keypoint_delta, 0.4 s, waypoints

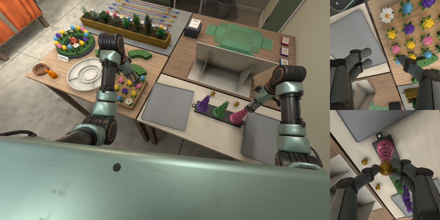R 437 626 327, 0 100 0, -70 0 -72, 19, tips 0 -18 145, 12 17 146, -12 18 146. L -177 586 462, 8 99 8, -74 1 67, 50, tips 0 34 146, 12 -33 147, -12 -33 147. Base. Camera 815, 0 90 44, 100 0 0

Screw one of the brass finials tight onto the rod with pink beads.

R499500499498499471505499531t500517492i500487495m500487495 L501500500496500503501501496t500500500i500500500m500500500
